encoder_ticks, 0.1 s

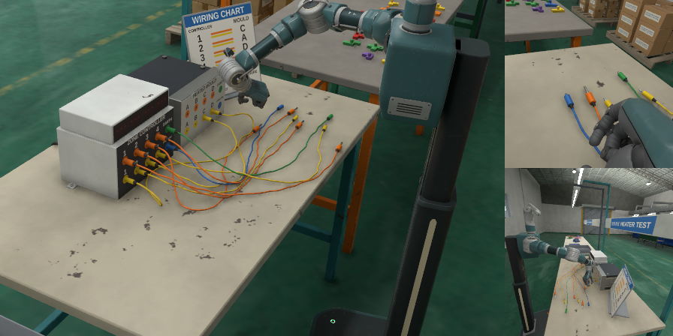R joints 83 35 -118 75 -103 102 22, 527 -334 925, 22 -41 -89, -86 -51 2, 12, tips 17 28 106, 17 67 108, 7 43 74, -10 41 65, -22 40 59. Torso joints 803. Base. Camera 108 1688 1948, 16 -83 -53, -97 -24 7
2993,2451,708,2902,876,3203,2294,12,17,28,106,17,67,108,7,43,74,-10,41,65,-22,40,59,803,0,0,2048

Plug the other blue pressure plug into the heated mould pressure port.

2975,2498,730,2874,931,3220,2356,12,16,28,106,17,67,108,7,43,73,-10,41,65,-21,40,59,803,0,0,2048
